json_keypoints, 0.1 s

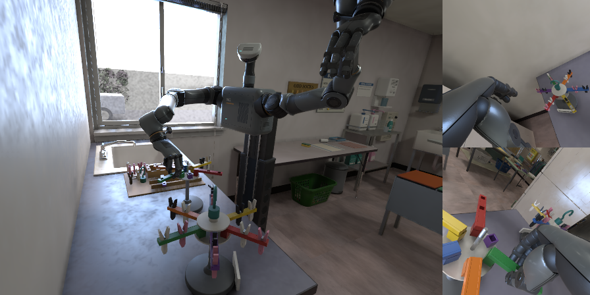R 603 123 185, 0 7 -100, -16 98 7, 16, tips 16 29 124, 25 62 125, 6 62 125, -14 43 56. L 441 606 579, 0 0 -100, -100 0 0, 96, tips 17 13 122, 29 -106 123, 6 -107 125, -18 -107 121. Base. Camera 1023 818 535, -67 -69 -28, -73 68 6
{"right": {"points": [603.3, 115.3, 305.0, 605.8, 105.4, 184.1, 599.9, 141.1, 186.5], "thumb": [16.5, 29.2, 124.0], "index": [24.8, 61.7, 125.3], "middle": [5.6, 62.2, 124.9], "ring": [-13.5, 42.6, 56.1]}, "left": {"points": [440.8, 606.3, 699.5, 382.8, 606.2, 579.5, 498.8, 606.3, 579.4], "thumb": [16.9, 12.6, 122.0], "index": [29.1, -106.0, 123.5], "middle": [5.6, -106.9, 124.6], "ring": [-18.0, -107.0, 121.0]}, "base": [0.0, 0.0, 0.000]}

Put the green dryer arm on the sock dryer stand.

{"right": {"points": [602.8, 115.3, 313.4, 605.3, 102.2, 192.4, 599.1, 142.9, 194.9], "thumb": [16.5, 25.7, 124.0], "index": [25.3, 66.2, 125.3], "middle": [5.6, 65.8, 124.9], "ring": [-13.5, 42.1, 57.1]}, "left": {"points": [440.6, 606.4, 699.6, 382.6, 606.2, 579.6, 498.6, 606.4, 579.6]}}
